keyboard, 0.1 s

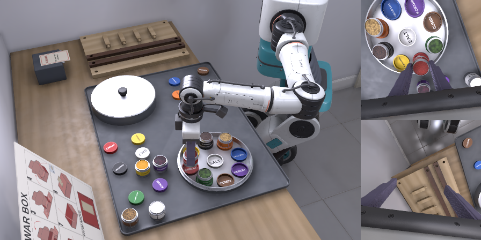R -31 730 1541, 0 100 0, -25 0 -97, 128. L 21 908 785, 0 100 0, -3 0 -100, 45. Base. Camera 983, -1 69 72, 100 1 0

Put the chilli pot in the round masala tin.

L> f8 x10
